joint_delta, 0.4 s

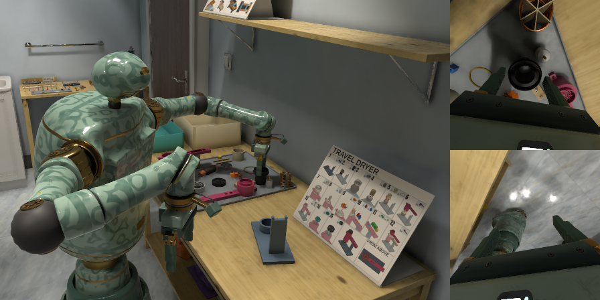R joints 116 69 -92 126 142 -120 97, 397 -300 218, 0 0 -100, 0 -100 0, 110. L joints 81 77 -79 85 116 -97 35, 468 524 70, 1 -1 -100, -5 -100 1, 78. Torso joints 272. Base. Camera 664 -1049 792, -20 90 -38, 97 23 3

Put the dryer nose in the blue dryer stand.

L500499500500500500501474 B500500500
